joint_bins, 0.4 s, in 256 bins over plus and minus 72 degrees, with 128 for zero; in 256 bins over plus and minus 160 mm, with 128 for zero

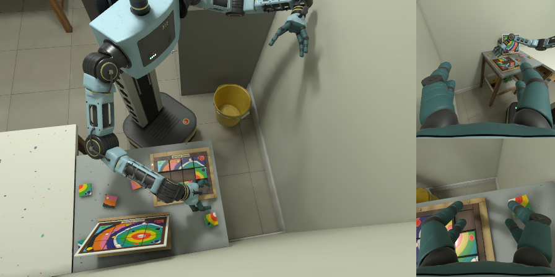R joints 26 44 -18 82 69 -65 57, 593 -317 852, 47 39 -79, 60 -80 -4, 74, tips 19 -45 131, 19 45 131, -19 45 131, -19 -45 131. L joints 33 49 5 81 -62 91 -144, 522 314 1130, 30 -93 -23, -94 -33 9, 112, tips 19 66 131, 19 -66 131, -19 -66 131, -19 66 131. Torso joints 693. Base. Camera 652 -490 1939, -17 33 -93, 80 59 6

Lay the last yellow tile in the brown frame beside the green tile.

157 112 122 78 123 133 107 170 128 128 128 128 128 128 128 128 128 128 128 128 128 128 128 128 128 128 128 255 128 128 128 128 128 128 128 128 128 128 128 128 128 128 128 128
